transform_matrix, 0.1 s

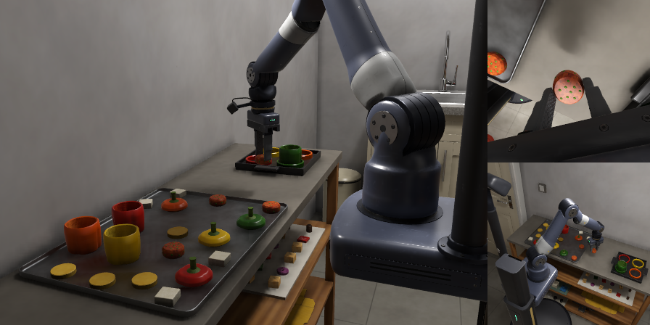R 450 -265 115, 0 1 -100, 74 -67 -1, 40. Base. Camera -3 917 461, 38 -88 -28, -92 -39 -3
matrix: 0.672 0.741 -0.005 0.450 0.741 -0.672 0.008 -0.265 0.003 -0.009 -1.000 0.115; gripper: 0.040
base: 0.000 0.000 0.000

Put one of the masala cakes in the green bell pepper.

matrix: 0.763 0.647 -0.004 0.449 0.647 -0.763 0.008 -0.321 0.002 -0.009 -1.000 0.122
